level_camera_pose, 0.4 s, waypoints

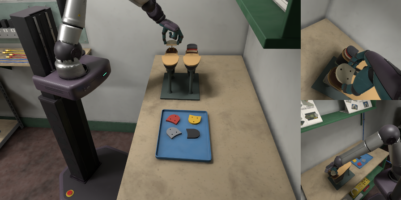R 88 520 1217, 1 100 0, 99 -1 -11, 53, tips 15 11 124, 23 79 126, 6 79 126, -10 41 61, -22 40 55. Base. Camera 1576, -4 60 80, 100 6 0
R522630554501600500599499489053t500500500i500500500m500500500r500500500l500500500 B500500500

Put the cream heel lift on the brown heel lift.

R522634555501600499599499489038t500505500i500498500m500498499l501500501
